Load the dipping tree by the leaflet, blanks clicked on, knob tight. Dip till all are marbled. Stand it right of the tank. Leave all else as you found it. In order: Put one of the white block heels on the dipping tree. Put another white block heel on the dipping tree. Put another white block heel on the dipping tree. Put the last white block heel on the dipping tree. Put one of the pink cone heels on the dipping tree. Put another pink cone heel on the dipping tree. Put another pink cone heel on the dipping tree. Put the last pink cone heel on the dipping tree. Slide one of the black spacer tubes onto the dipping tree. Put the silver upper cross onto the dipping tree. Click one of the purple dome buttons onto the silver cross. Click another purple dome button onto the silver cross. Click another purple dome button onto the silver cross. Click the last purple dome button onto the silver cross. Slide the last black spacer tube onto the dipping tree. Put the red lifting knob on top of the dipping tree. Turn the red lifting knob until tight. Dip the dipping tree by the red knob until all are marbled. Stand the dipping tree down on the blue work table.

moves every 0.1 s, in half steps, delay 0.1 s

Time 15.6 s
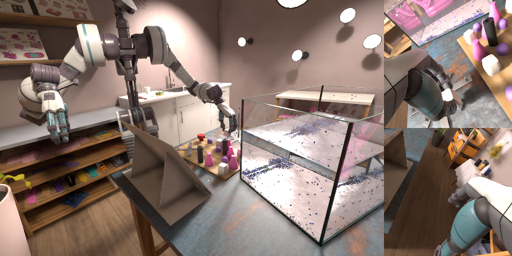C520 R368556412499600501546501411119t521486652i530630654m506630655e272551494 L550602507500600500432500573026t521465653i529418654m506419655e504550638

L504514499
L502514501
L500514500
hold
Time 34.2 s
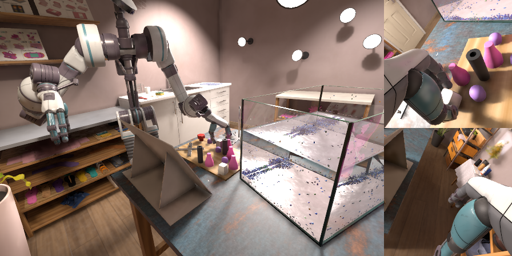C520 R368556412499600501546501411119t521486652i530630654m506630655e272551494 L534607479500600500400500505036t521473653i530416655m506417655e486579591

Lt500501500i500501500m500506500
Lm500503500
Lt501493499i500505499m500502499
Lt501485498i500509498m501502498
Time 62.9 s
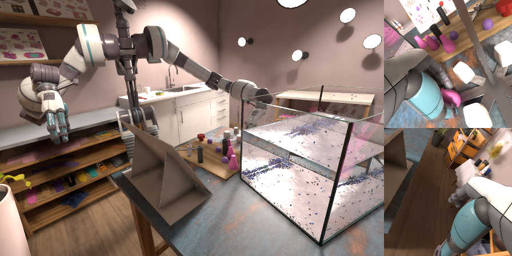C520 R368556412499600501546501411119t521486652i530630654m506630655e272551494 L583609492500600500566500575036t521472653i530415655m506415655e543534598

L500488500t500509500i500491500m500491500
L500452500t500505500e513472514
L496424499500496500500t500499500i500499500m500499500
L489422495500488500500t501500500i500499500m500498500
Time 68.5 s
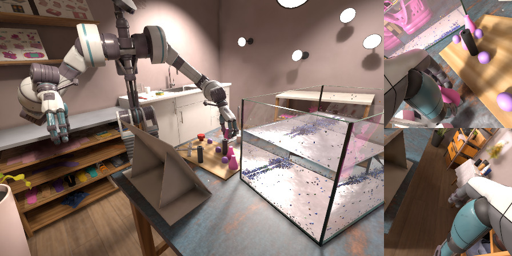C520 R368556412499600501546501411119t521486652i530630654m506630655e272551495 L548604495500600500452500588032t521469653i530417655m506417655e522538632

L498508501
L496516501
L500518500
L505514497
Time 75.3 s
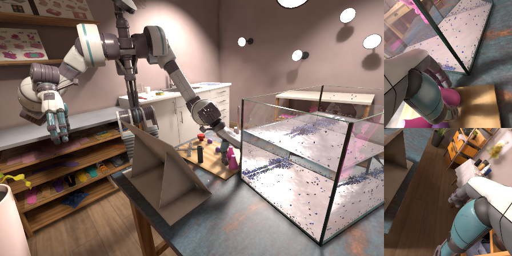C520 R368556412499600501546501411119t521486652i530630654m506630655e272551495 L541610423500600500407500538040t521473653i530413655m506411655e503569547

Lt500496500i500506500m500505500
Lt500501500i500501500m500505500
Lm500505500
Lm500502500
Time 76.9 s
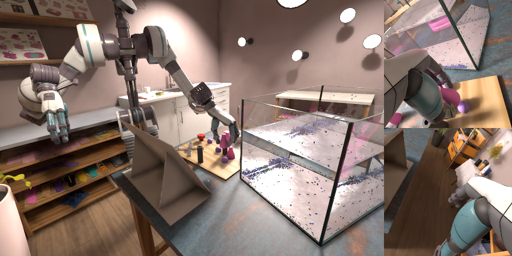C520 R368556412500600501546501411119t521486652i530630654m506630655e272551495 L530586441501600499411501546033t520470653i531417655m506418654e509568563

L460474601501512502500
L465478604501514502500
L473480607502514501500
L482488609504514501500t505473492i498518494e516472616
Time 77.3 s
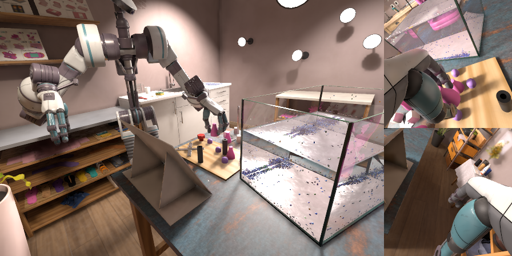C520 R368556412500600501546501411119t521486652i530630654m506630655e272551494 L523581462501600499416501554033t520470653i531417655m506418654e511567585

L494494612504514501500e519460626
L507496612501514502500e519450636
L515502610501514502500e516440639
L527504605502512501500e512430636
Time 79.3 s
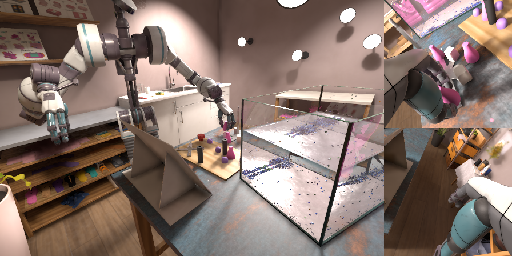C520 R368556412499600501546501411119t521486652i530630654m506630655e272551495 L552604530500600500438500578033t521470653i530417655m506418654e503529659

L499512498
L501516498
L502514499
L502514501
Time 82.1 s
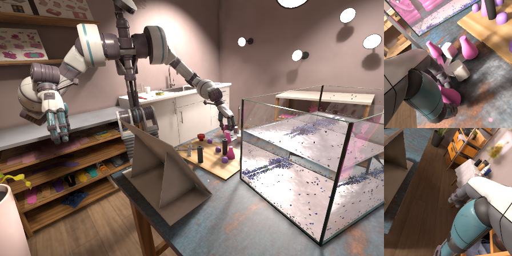C520 R368556412499600501546501411119t521486652i530630654m506630655e272551494 L552609529500600500437500578032t521471654i531417655m505419654e501532657

Lt500500499i500498500
Lt500501500i500497500m500498500
L499504502m500498500
Lt500504500i500496500m500495500
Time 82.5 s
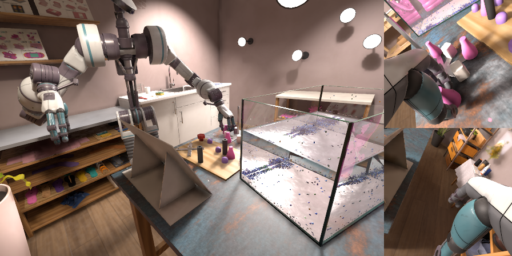C520 R368556412499600501546501411119t521486652i530630654m506630655e272551495 L552609529500600500438500578036t521472653i531415655m505417654e501532657

Lt501507500i500493500m500492500
L500488500t501507500i499492499m500490500
L500454500t500504500
L497424497t500498500i499500500m500499500
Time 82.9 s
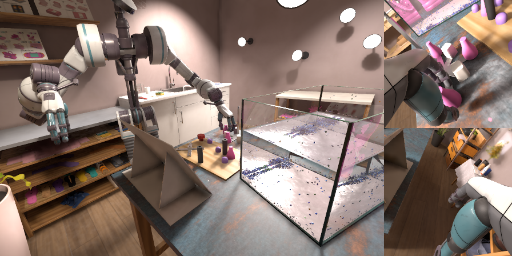C520 R368556412499600501546501411119t521486652i530630654m506630655e272551495 L552606530500600500437500578051t522479653i530407655m505407655e502530658

L484412489500496500500t500501500i500498500m500498500e516474509
L468418475500492500500i500498500m501497500
L446436456501486502500
L431452440502480501500
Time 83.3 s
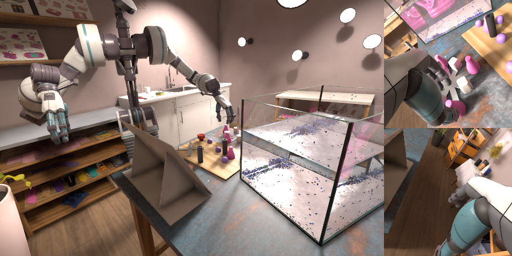C520 R368556412499600501546501411119t521486652i530630654m506630655e272551494 L546589524500600500433500574054t521479653i530405655m506404655e504530657

L426468430500476500500
L428474422500476500500
L433480417500476500500
L443482412502474501500
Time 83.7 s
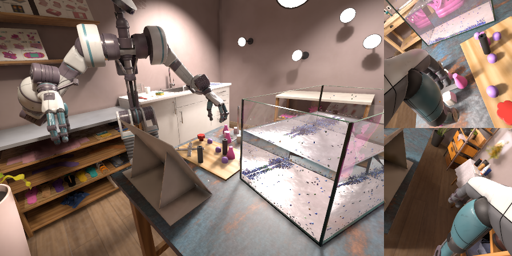C520 R368556412499600501546501411119t521486652i530630654m506630655e272551494 L531583509501600500421501561055t521479653i530405655m506404655e504549639

L455488409501474502500
L466492406499474502500
L480496399500474500500
L494498395500474500500e494556347
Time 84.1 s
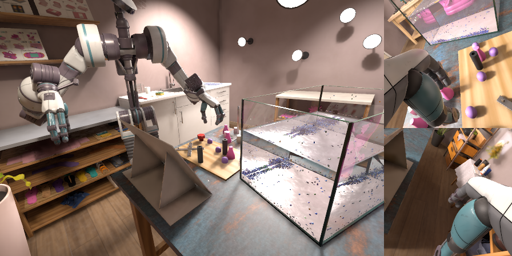C520 R368556412499600501546501411119t521486652i530630654m506630655e272551494 L523581489500600500410500544055t521479653i530405655m506404655e502567609

L511502393500474500500e495540351
L527506395500472500500e492528361
L540508399500474500500e494516372
L549514406500476500500e496506385
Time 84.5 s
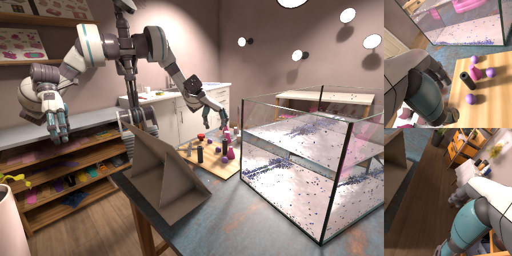C520 R368556412499600501546501411119t521486652i530630654m506630655e272551494 L528582466500600500403500525055t521479653i530405655m506404655e501573579

L553520411500476500500e499500396
L558526416498476499500
L555538428499480498500
L544546444499484498500
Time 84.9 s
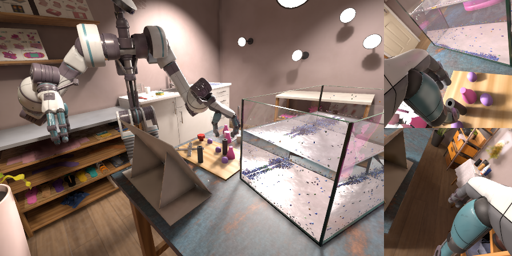C520 R368556412499600501546501411119t521486652i530630654m506630655e272551494 L539587449499600501400499508055t521479653i530404655m506404655e500573558

L524532471
L510512494
hold
hold
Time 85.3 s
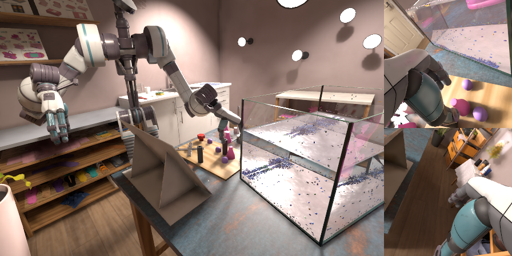C520 R368556412499600501546501411119t521486652i530630654m506630655e272551494 L543591445500600500400500504055t521479653i530404655m506404655e499573554

hold
hold
L501502498
L500502500
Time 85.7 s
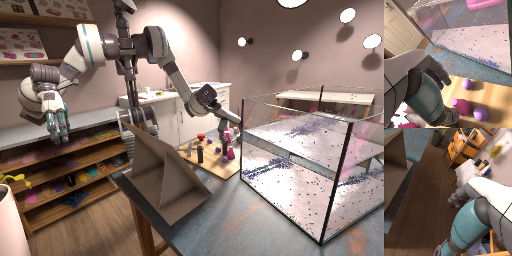C520 R368556412499600501546501411119t521486652i530630654m506630655e272551495 L543591445500600500400500505055t521479653i530404655m506404655e499573555

hold
hold
hold
L500536500
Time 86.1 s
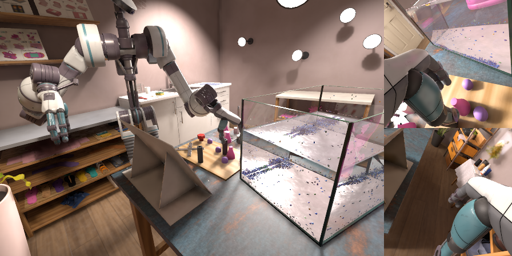C520 R368556412499600501546501411119t521486652i530630654m506630655e272551495 L543591445500600500400500505055t521479653i530404655m506404655e499573555

L500570500e489508518
L499582502e488510520
L502564501500500500500t500498500i500502500m500502500
L499546502t500494500i500505500m500505500
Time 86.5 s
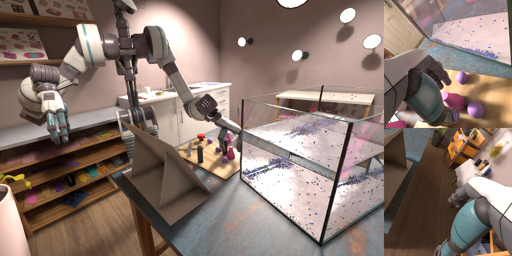C520 R368556412499600501546501411119t521486652i530630654m506630655e272551494 L543606445500600501400500505054t521479653i530405655m506404655e497575558

L500526500i500505500
L500512500t500495500i500505500m500505500
Lt500496500i500505500m500505500
Lt500496500i500505500m499505500
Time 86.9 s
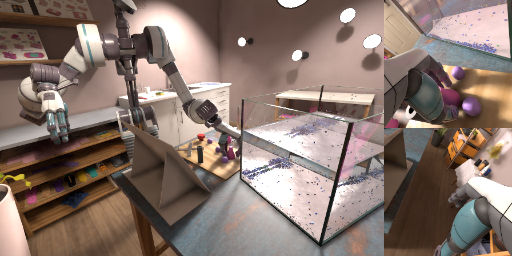C520 R368556412499600501546501411119t521486652i530630654m506630655e272551494 L543610445500600500400500505042t522473653i530411655m506410655e496575559

Lt500496500i500505500m499505500
Lt500496500i500505500m500505500
Lt500501500i500501500m500505500
Li500499500m500502500
Lt501489498i500507499m500502499
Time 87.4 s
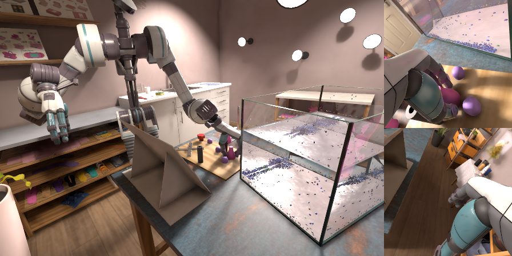C520 R368556412499600501546501411119t521486652i530630654m506630655e272551494 L543609445500600500400500505036t521472654i530415655m506416655e496575559

Lt501479495i500513497m500504498
Lt501482496i500511497
Lt501483496i499511497
L502494501t502482496i499512497m501505498
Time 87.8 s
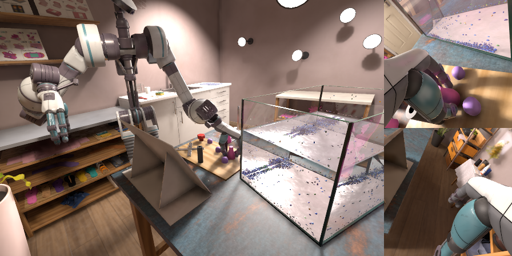C520 R368556412499600501546501411119t521486652i530630654m506630655e272551494 L543609445500600500400500505033t521469653i531416655m505416654e496575559

L514458502500502500500t502480495i499513496m501506498
L532420503500504500500
L562416507500510500500t503479495i499514496m500507498e556472501
L588438512500516500500e567466514
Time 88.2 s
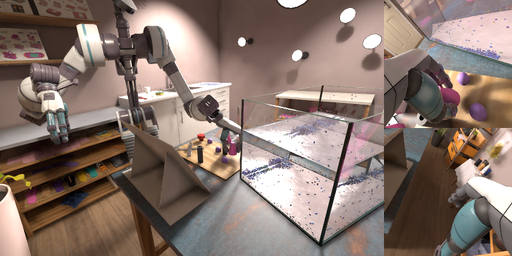C520 R368556412500600501546501411119t521486652i530630654m506630655e272551494 L547598445500600500400500507032t521469653i530416654m506417654e502572558

L605456518499518502500t503477494i499515496e568464525
L608464521499520502500t503476494e563462528
L609474528500520500500t503474492i500517495m501507497e558464537
L609478534498520499500e557464543
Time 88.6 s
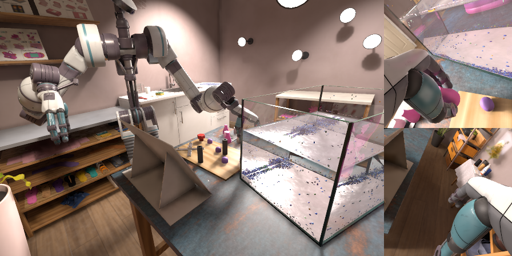C520 R368556412500600501546501411119t521486652i530630654m506630655e272551495 L569590449499600501402499521032t521469653i530416654m505417654e516564564

L604480545498522499500m501508497
L599484556498524499500
L589490570498526499500
L576494585498528499500
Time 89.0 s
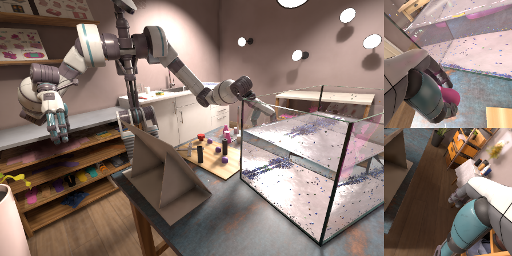C520 R368556412500600501546501411119t521486652i530630654m506630655e272551495 L590586459499600501407499537032t522469653i530416654m506417654e526556576

L555498600498528499500
L534502609498528499500
L512508613500526500500
L496510613500524500500
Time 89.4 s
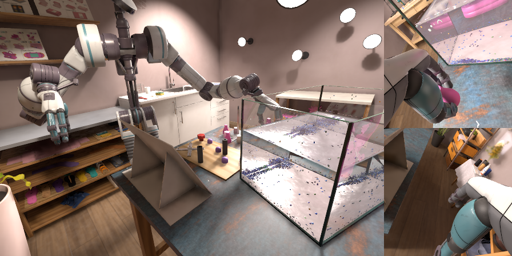C520 R368556412500600501546501411119t521486652i530630654m506630655e272551495 L601586480500600500417500555032t522469653i530416654m506417654e529549601

L481516613499522502500
L472520610499520502500e472462623
L466526609500520500500e462464614
L461532605500520500500
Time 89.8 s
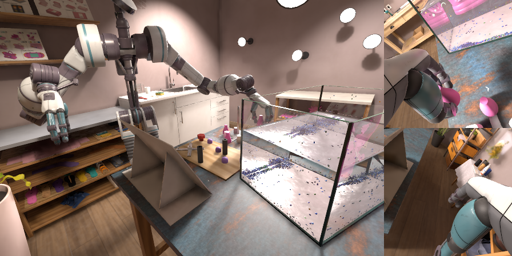C520 R368556412500600501546501411119t521486652i530630654m506630655e272551495 L597589504500600500427500568032t522469653i530416654m506417654e523541627

L458540599499518502500
L459552588501516502500
L473556559502510501500
L488554528
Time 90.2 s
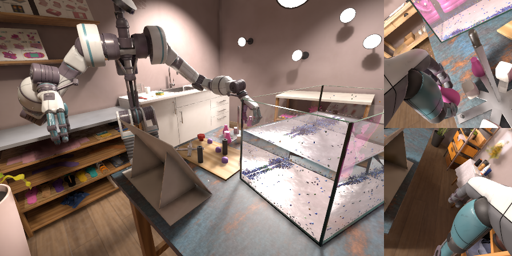C520 R368556412500600501546501411119t521486652i530630654m506630655e272551495 L588598524500600500436500577032t522469653i530416654m506417654e513538643

L498536508
hold
hold
hold
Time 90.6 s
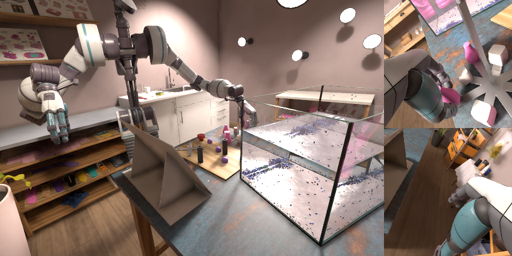C520 R368556412499600501546501411119t521486652i530630654m506630655e272551495 L588604525500600500437500577032t522469653i530416654m506417654e511539643

hold
hold
L500500500
hold
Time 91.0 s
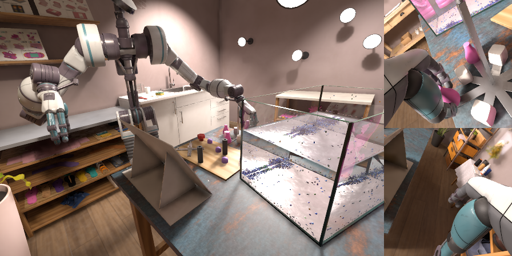C520 R368556412499600501546501411119t521486652i530630654m506630655e272551495 L588604526500600500437500577032t522469653i530416654m506417654e511539643

hold
L494506500
L491512502
L496516501
L502514501
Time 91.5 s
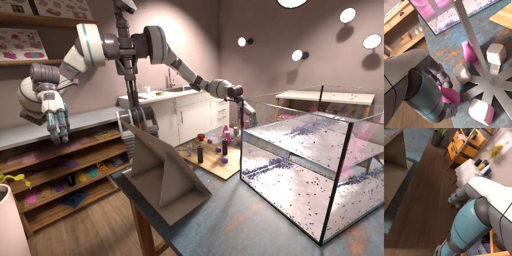C520 R368556412499600501546501411119t521486652i530630654m506630655e272551495 L586606526500600500437500577032t522469653i530416654m506417654e510540643

L502512499
L500514500
Lt503477494i499516496m500507498
Lt503482496i499513497m500506499
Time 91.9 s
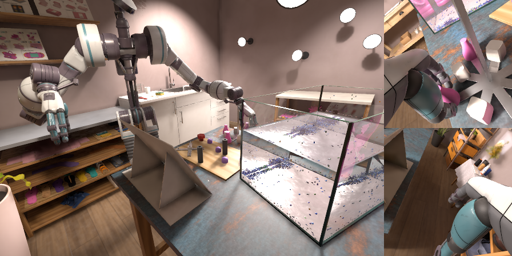C520 R368556412499600501546501411119t521486652i530630654m506630655e272551495 L587609526500600500437500577032t522468653i530416655m506417654e510541642

hold
hold
L498514499t503474493i499519495m501509497
L498528499t504465488i499525492m501512496
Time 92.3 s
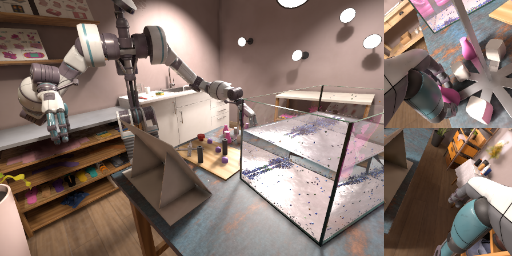C520 R368556412499600501546501411119t521486652i530630654m506630655e272550495 L587609526500600500437500577032t522469653i530416655m505417655e510541642

L498534499t504468490i499522493m501510496
L499544502t504463488i500524492m501511496
L499544502t505460485i500526490m501513495
Lt505457484i499527490
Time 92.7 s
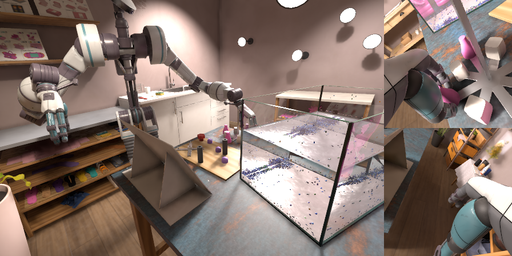C520 R367556413500600501546501411119t521486652i530630654m506630655e272550495 L587610526501600500437501577031t521469653i530417655m506418654e510542641

hold
hold
L499512504t505460485i500525491m501512496
L499488504t504464488i500523493m501511497
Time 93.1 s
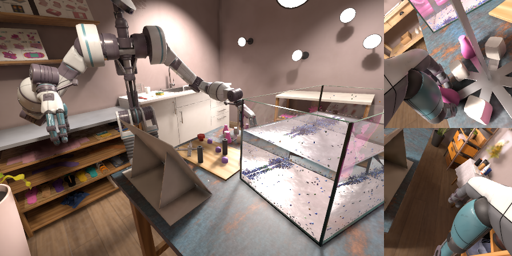C520 R367557413500600501546501411119t521486652i530630654m506630655e272551495 L587610526501600500436500577031t521469653i529417654m505417654e510542641

L500484500t504468489i500522493m501511496
Lt503470491i500521494m501510497
L498486499t503471491i500520494
Li499519495m501509497
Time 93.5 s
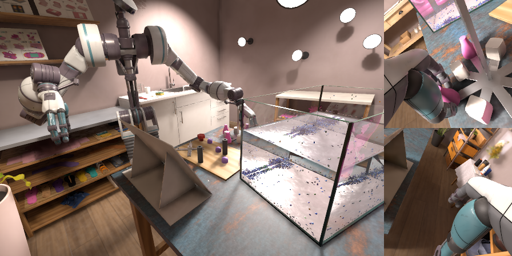C520 R369556412499600501546501411119t521486652i530630654m506630655e272551494 L587609526500600500436500577031t522468653i531417655m506417654e510541642

Lt502472492
Lt502473492i499518494
L500500500t501483496i499511497m500505498
L500504500t500497500i500502500m500501500
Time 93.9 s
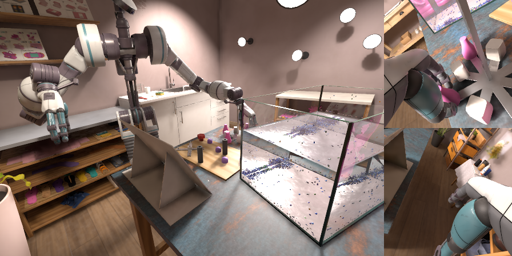C520 R369556412499600501546501411119t521486652i530630654m506630655e272550495 L587609526500600500436500577031t522468653i530417655m506417654e510541642

L499506502t500500499i500499500m500499500
L498506501t500501500
Lt500501500i500499500m500498500
Lt500502500i500499500
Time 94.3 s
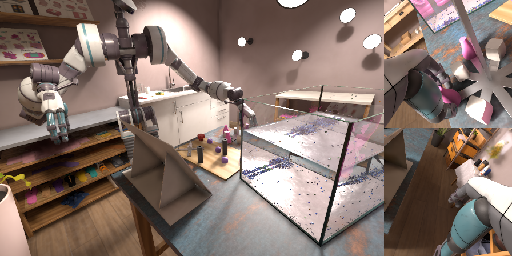C520 R368556412500600501546501411119t521486652i530630654m506630655e272550495 L587609526500600500437500577034t521469653i530415655m505416655e510541642

Lt500505500i500495500m500495500
L499502502t500507500i500492500m500491500
L499492502t500507500i500490499m501489499
L500466500i499495500m500494500
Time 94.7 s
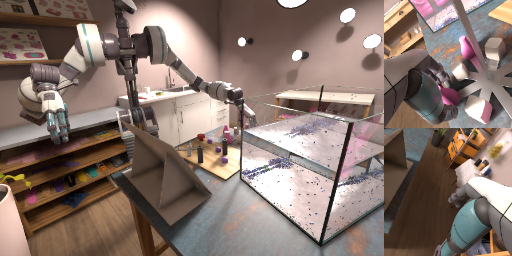C520 R368556412499600501546501411119t521486652i530630654m506630655e272551495 L587609526500600500437500577046t521475653i530409655m505409655e510541642

L500446500t500502500m500499500
L502438501
L500450500i500501500
L500472500
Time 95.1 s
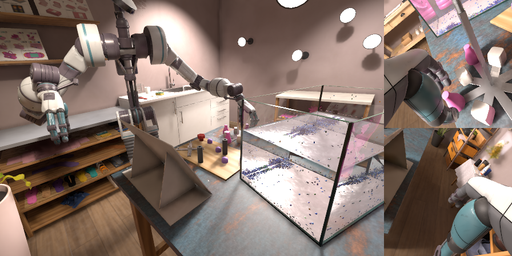C520 R368556412500600501546501411119t521486652i530630654m506630655e272550495 L587598526500600500437500577052t521478653i530406655m506406654e512537644

hold
hold
hold
Lt500502501i499497501m500503499
Lt500512502i497486502m501519488
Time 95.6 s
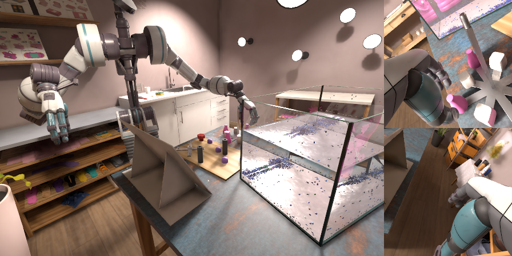C520 R368556412499600501546501411119t521486652i530630654m506630655e272551495 L587596526500600500437500577052t521478653i530406655m506406654e512537645

Lt500524501i495474500m501534468
Lt500530498i493470497m502532454
Lt501524497i497479496m500519458
Li497489497m500507473
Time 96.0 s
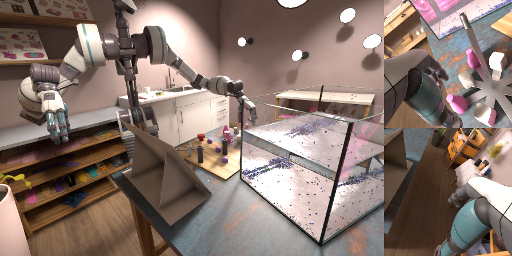C520 R368556412499600501546501411119t521486652i530630654m506630655e272551495 L587596526500600500437500577075t521505654i524376655m507442615e512537645

Li498498499m501502486
Lt500501500m501501493
hold
L501498498500502500500t500495501
